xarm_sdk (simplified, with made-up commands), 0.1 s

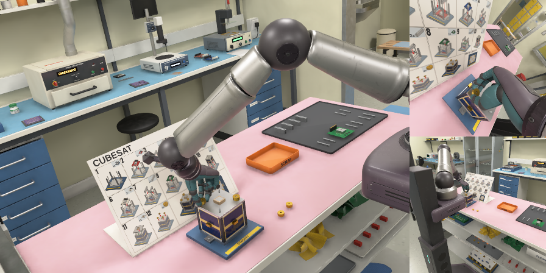R 530 313 986, 0 0 -100, 40 -92 0, 11, tips 17 32 124, 24 57 124, 6 58 125, -10 40 63, -21 39 57. Base. Camera -223 833 1585, 73 -55 -41, -64 -75 -14
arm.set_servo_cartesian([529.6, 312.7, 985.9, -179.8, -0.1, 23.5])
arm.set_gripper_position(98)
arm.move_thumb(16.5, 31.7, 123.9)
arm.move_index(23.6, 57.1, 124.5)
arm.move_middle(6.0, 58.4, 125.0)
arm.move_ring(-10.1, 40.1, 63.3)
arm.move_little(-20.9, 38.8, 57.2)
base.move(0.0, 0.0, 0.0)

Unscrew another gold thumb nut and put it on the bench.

arm.set_servo_cartesian([529.2, 311.3, 987.0, -180.3, 0.2, 59.5])
arm.set_gripper_position(0)
arm.move_thumb(17.4, 53.5, 115.8)
arm.move_index(21.7, 47.2, 120.8)
arm.move_middle(5.6, 48.2, 120.4)
arm.move_ring(-10.1, 40.4, 60.9)
arm.move_little(-20.1, 39.4, 55.0)
